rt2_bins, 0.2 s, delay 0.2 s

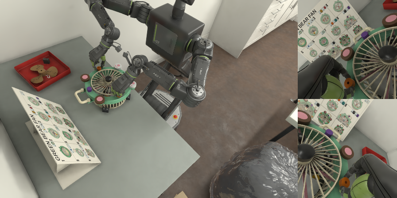R 447 -179 135, -1 -1 -100, 98 -21 -1, 9, tips 16 30 124, 16 62 126, 7 45 62, -10 43 56, -22 42 51. L 489 45 138, 0 -1 -100, -98 20 0, 8, tips 15 -31 124, 16 -64 126, 6 -45 63, -10 -43 56, -22 -42 51. Base. Camera 921 536 962, -50 -35 -79, -68 72 12

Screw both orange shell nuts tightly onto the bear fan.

0 128 129 129 127 127 80 255 128 128 128 128 128 128 128 128 128 128 128 128 128 128 128 128 128 128 127 128 67 255 128 128 128 128 128 128 128 128 128 128 128 128 128 128 128 128 128 128
